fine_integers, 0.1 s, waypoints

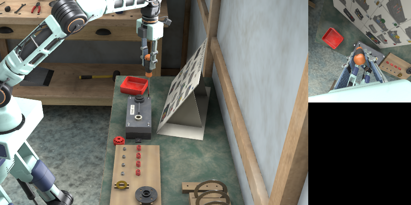R 476 406 244, 0 -1 -100, 84 -55 0, 32. Base. Camera 799 -1054 1051, -16 81 -56, 98 22 3
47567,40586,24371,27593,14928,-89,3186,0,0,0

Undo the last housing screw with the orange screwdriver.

47448,40695,24404,30448,7605,-96,0,-17,-42,0
